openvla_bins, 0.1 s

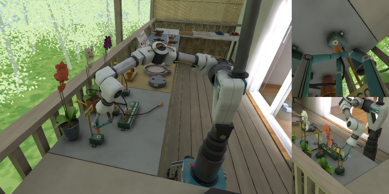R -264 157 903, -41 66 62, -91 -34 -24, 3, tips 0 -9 198, 7 0 201, -8 0 201. Base. Camera 757, 4 -84 -54

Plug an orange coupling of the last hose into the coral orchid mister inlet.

128 133 129 128 128 128 3 128 128 128 128 128 128 128 128 128 128 128 128
